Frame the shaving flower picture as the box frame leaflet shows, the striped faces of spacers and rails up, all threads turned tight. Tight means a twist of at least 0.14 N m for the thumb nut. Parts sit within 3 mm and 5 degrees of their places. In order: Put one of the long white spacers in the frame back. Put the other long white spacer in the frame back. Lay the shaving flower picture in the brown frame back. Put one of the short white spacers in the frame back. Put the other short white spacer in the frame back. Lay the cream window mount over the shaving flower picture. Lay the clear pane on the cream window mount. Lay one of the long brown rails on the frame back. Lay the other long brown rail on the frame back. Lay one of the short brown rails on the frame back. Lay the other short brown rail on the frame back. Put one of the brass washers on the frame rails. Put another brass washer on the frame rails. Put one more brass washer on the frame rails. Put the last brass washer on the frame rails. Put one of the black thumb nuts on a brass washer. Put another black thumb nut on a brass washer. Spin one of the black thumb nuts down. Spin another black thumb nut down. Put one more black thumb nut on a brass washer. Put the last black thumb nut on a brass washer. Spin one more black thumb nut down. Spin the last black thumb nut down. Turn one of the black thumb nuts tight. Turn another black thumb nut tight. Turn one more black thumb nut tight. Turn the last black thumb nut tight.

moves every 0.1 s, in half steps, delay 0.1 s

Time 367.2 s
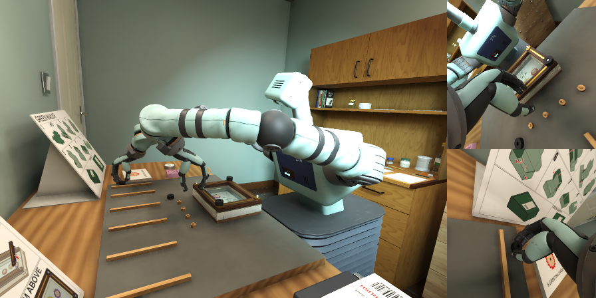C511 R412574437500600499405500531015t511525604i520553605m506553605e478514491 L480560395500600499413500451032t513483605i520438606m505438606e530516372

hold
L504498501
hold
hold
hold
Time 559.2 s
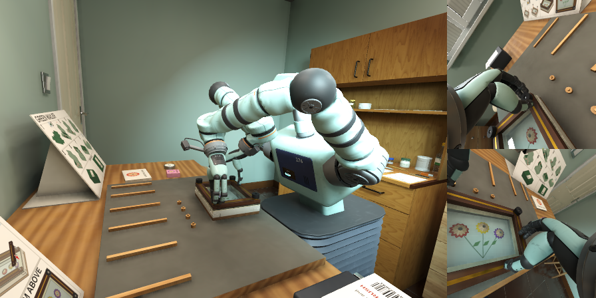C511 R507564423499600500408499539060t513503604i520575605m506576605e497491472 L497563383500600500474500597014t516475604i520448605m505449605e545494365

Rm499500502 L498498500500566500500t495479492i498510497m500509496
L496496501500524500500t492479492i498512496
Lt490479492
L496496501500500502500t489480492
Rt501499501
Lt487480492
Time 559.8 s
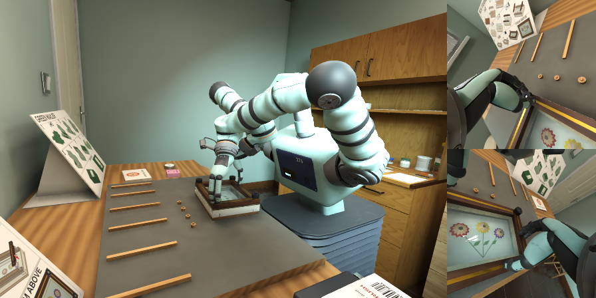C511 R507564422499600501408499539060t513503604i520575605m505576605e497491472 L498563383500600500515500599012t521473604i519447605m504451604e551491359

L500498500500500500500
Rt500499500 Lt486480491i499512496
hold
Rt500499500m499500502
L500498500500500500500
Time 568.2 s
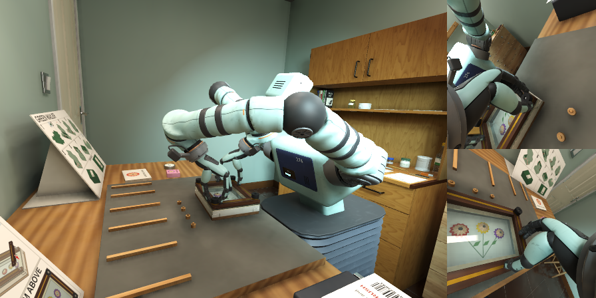C511 R507564423499600500408499540060t513503605i520575605m505576605e497490472 L497562383500600500400500497017t513477604i521448606m505447606e539505360

Lt501488496i499507497m500507496
L500500502500532500500t501484495i498508496m499509496
Rt498501500 L500500502500578500500
L500498502500606500500t500484495i498509497m500509497
L500498502500614500500t498482494i499510497m500509497
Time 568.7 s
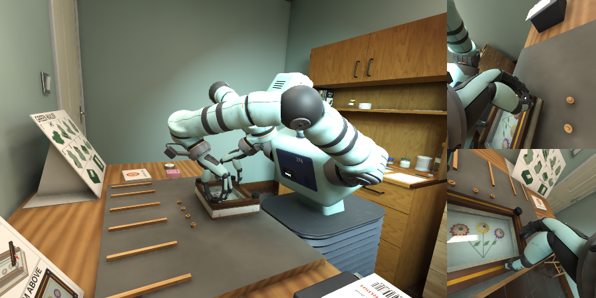C511 R507563422499600500408499540060t513503605i520575605m505576605e497490472 L497562383500600500411500545014t517475604i520449605m505449605e540500366

L500498500498584500500t496480493i498512496
Rt498501499 L498498498498538500500t495479492i498514495
Rt497501499 L498498498500510500500t492479492
hold
Rt497501500 L500498500500500500500
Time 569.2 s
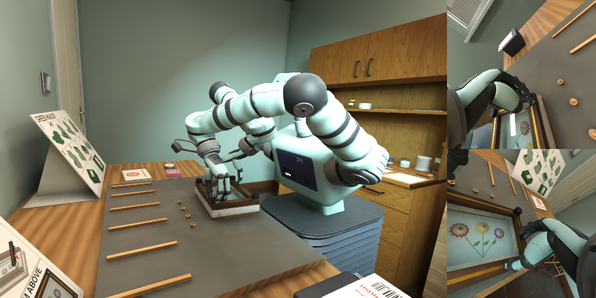C511 R507564423499600500408499540060t513503604i520575605m505576605e497490472 L497562383500600500435500576012t520474604i521448606m504451605e542496367

Lt490480492
hold
Lt489480492
hold
Lt495489497i499508498m501504499
L498498498t499499500i500501500m500501500
Lt500501500i500499500m500499500
Lt500501500i499498500m500498500
Lt499502500i500498500m500497500
Lt499503500i500497500m500497500
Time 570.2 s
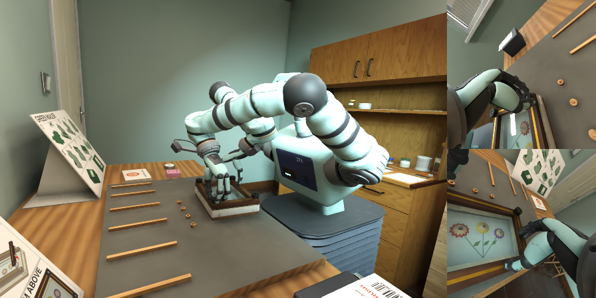C511 R507564422499600500408499540060t513503604i520575605m505576605e497490472 L497562383501600500434500575015t521476604i521446606m504450605e542496368

Lt496509500i500492499m500489499
L500498500t495508500m501487499
Lt494504500m501490500
Lm501497501
Lt497500500
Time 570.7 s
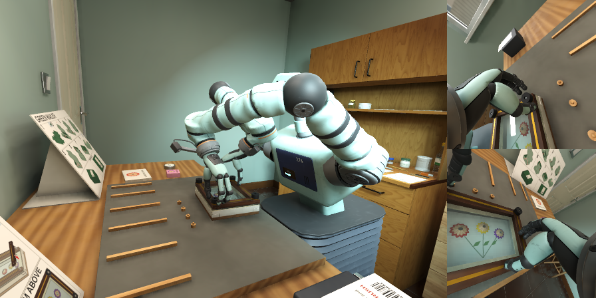C511 R507564422499600500408499540060t513503604i520575605m505576605e497490472 L497562383500600500435500576034t515484604i521438605m504437605e542496367

R500506502 L500492502500498500500
R500492502500498498500 L502482502500494500500i499500500
R496478501498488498500 L507476503500484500500
R491466497498466498500t501500500 L517480507500466500500
R485468497500448500500t502499500m500500499 L524486510500450500500
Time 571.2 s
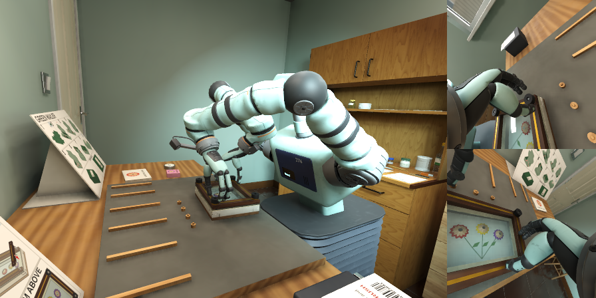C511 R505561422500600500406500533059t510504604i520575605m505575607e497488476 L498559383500600500427500569034t513484604i520438605m505438605e543494368

R481478493500438500500 L524492510500440500500
R478488492500436500500 L524498510500436500500
R476494492500434500500m500501499 L524500510500434500500
R478496492500434500500 L526500510500436500500
R478496492498436500500 L528498509500436500500
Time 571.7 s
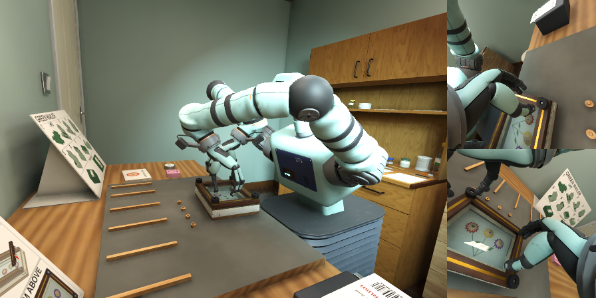C511 R500557420500600501402500479060t512503604i520575605m505575606e493488489 L503558386499600500403500523034t513484604i520438605m505438605e544498361

R480496491498436500500 L528498509502436500500
R478500492500434500500 L528498509502436498500
R479504494500436500500 L526498510500434498500
R481506493500440500500 L526500510500434500500
R483508493500448500500 L526500510502436500500
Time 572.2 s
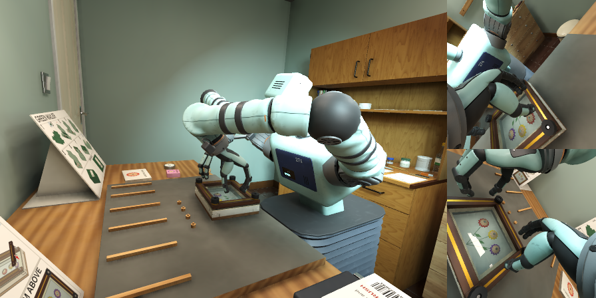C511 R494557418500600500433500426060t512503604i520575605m505576605e485497504 L510557388500600499408500462034t513484604i520438605m505438605e550507346

R487512496500462498500 L526498510502436500500
R494512499500476500500 L528498511500434500500
R498504498498490500500 L528498511500434500500
R502500500 L526496510502436500500
L526496510502436500500
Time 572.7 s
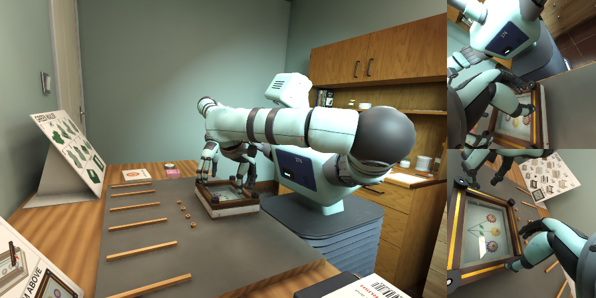C511 R490560416500600500460500408060t512503604i520575605m505576605e482504510 L518557391500600499453499412034t513484604i520438605m505438605e567513331

R502498502 L526498510500436500500e561496477
L524498510500440500500
L520498509500450500500
L516496507502462500500
L511498506502476500500
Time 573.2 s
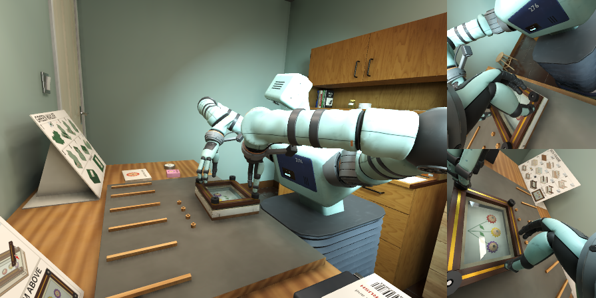C511 R491560417500600500459500409060t512503604i520575605m505576605e482504510 L524557393500600500505500400034t513484604i520438605m505438605e582511327

L505498503500490500500
L502498502
hold
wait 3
R503496504
hold
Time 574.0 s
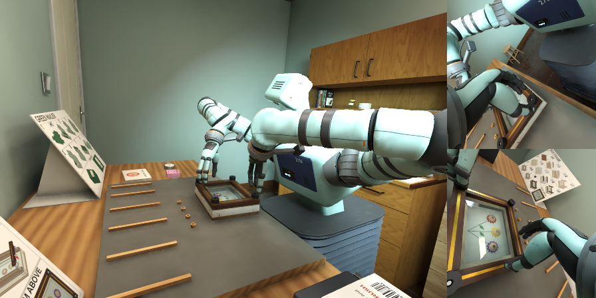C511 R491560416500600500459500409060t512503604i520575605m505576605e482504510 L525557394500600500513500401034t513484604i520438605m505438605e583511326

hold
R502498502
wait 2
R502508502 L503506504
R502520500 L503516504500498500500
R500520500 L502522502
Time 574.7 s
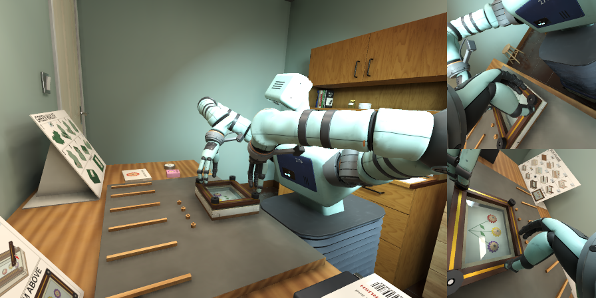C511 R491561417500600500459500409060t512503604i520575605m505576605e482504510 L525558394500600500513500401034t513484604i520438605m505438605e583512326

R502514502 L502520502
R502510502 L502512502
R502512502502500500500
Rt501500500
Rm501500501
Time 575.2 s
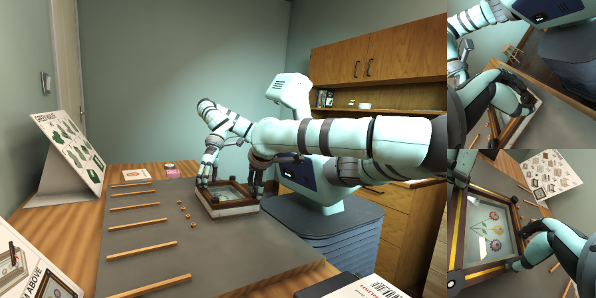C511 R491564416500600500459500409060t512503604i520576605m505576604e481506509 L525562394500600500514500401034t513484604i520438605m505438605e583513326

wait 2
Rt502500500
Rt502500501
Rm501500502
L498496500
R503512504
Rt502501500
Rt503500500
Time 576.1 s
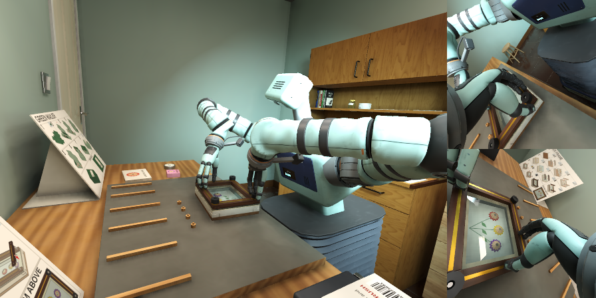C511 R491564416499600500459499409060t512503605i520575605m505575605e481506509 L525562394500600500514500401034t513484604i520438605m505438605e582513326

Rm501501501
Rt503500500
hold
Lm501501500
Lt500495500i500504500m501505500
hold
Li500504500m500506500
Lt499496500i500504500m500506500
Lt499497500i500504500m500506500
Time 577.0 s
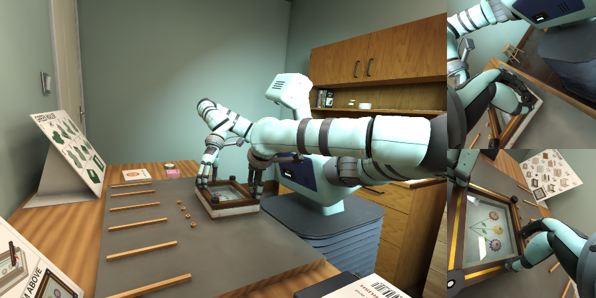C511 R491564417499600500459499409060t512503604i520575605m505576605e481506509 L525562394500600500514500401025t513479604i520441605m506443605e582513326

Lt500497500i500504500m500506499
Lt500496500i500504500m500500499
Li500504500
Lt500501500i500504500
L502498500500502500500t500496499i500501499m499504499
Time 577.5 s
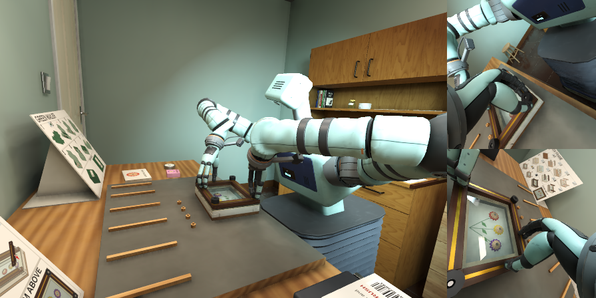C511 R491564417499600500459499409060t512503604i520575605m505576605e481506509 L525562394500600500514500401018t513476605i520446605m506445605e582513326

L502498500500532500500t501490497i499504498m499507498
Rt503500500 L500498500500576500500t501487496i499505498m499508498
L500498500500600500500e414500529
L500498500500606500500t500488496i499506498
Rm501501502 L500498502498606500500t499487496i499507498m500508497
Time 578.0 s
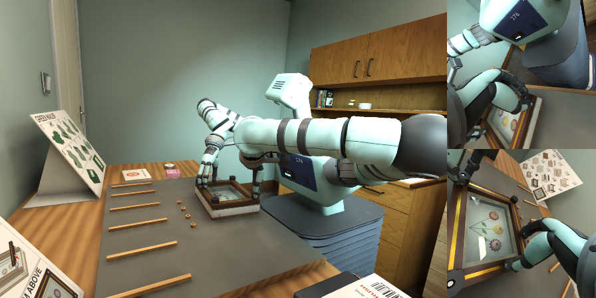C511 R491564417499600500459499409060t513503604i520575605m506575605e481506509 L525562394500600500466500406015t514474604i520447605m505447605e572514329

L500498502498606500500t499485495i499508498m500509496
L500498502500606500500
L502498502500606500500e442464563
Rt502500501 L502498500498606500500m501507497
L502498500498606500500
